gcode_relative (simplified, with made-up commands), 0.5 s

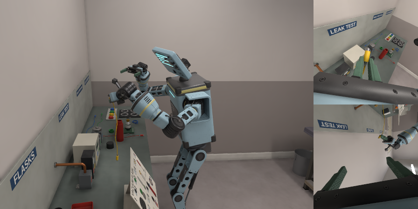R 424 -148 1396, 58 81 -7, -81 57 -10, 110. L 540 267 1317, 42 -75 -51, -87 -49 0, 13. Base. Camera 506 1676 1776, -16 -93 -32, -99 16 2

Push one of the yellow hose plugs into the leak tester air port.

T2 G91 G1 X0.0 Y0.0 Z0.0 A0.0 B0.0 C0.0 S0.1
M100 (base) -0.9 -6.0 0.1
